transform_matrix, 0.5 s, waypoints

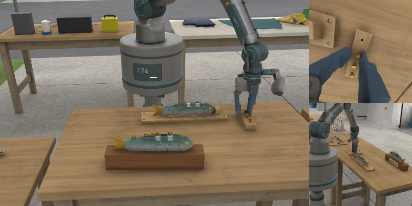R 442 467 40, 0 0 -100, -15 99 0, 26. Base. Camera 1603 261 631, -89 -14 -44, -14 99 -2
matrix: -0.989 -0.151 -0.003 0.442 -0.151 0.989 0.001 0.467 0.002 0.001 -1.000 0.040; gripper: 0.026
base: 0.000 0.000 0.000

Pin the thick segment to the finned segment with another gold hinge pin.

matrix: -0.989 -0.151 -0.005 0.442 -0.151 0.989 -0.002 0.467 0.005 -0.002 -1.000 0.039; gripper: 0.008
